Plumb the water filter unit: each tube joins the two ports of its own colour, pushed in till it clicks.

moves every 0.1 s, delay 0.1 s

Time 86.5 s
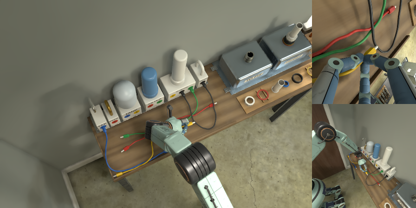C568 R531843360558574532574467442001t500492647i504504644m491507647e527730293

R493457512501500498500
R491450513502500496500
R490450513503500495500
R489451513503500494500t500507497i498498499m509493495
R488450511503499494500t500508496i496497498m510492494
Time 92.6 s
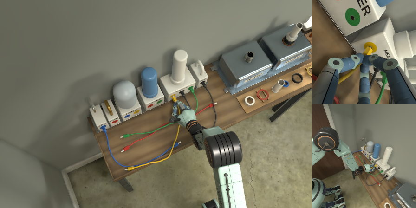C568 R522839386460541582569454556000t500492647i502502643m492506647e550732305

R493499515
R492499517
R490499520
R490500519
R489500520
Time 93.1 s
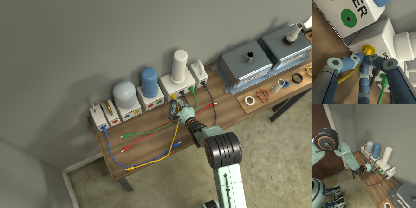C568 R521839389461541582570455556000t500491647i501501642m491505646e549733305

R490500518
R493501512m516492492
R495501506
R498501501
R500501497
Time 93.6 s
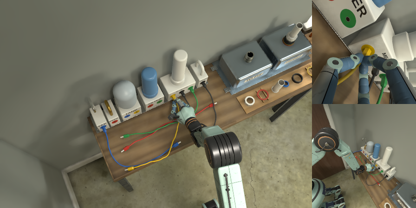C568 R521839388461541582570455556000t500492647i501502642m491504646e549732305

R500501497
hold
hold
Ri495496496
Rt500507495i499499498m510495494
Rt500497498i508504502m500501498
